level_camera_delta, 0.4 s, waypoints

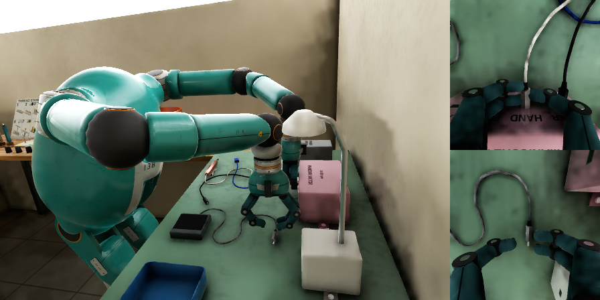R 71 402 591, 0 100 -1, 99 0 -17, 25, tips 0 -21 129, 12 21 130, -12 21 130. L 159 398 785, -2 100 1, 30 0 95, 5, tips 0 13 128, 12 -9 130, -12 -10 130. Base. Camera 434, -3 32 95, 100 9 0

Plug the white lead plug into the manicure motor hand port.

R500500500500500500499t500500500i500501500m500501500 L501499500500498500495t500483488i500514492m500515491 B500500500
